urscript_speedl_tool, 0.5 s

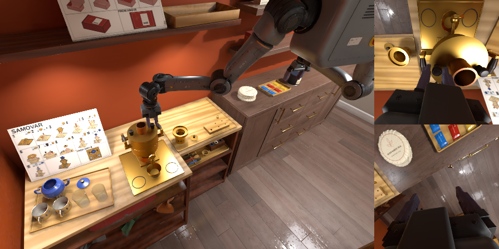R 732 623 1184, -4 99 15, 98 0 21, 94. L -168 695 768, -1 100 1, -95 -1 -33, 30. Base. Camera 1732, 2 67 74, 100 -3 0

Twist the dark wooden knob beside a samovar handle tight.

speedl(in_tool([0.000, 0.000, 0.000, 0.00, 0.00, 0.00]), a=5) # right
rq_move(0) # right
speedl(in_tool([0.001, -0.001, 0.000, 0.00, 0.00, 0.00]), a=5) # left
rq_move(220) # left
set_base([0.000, 0.000, 0.000])
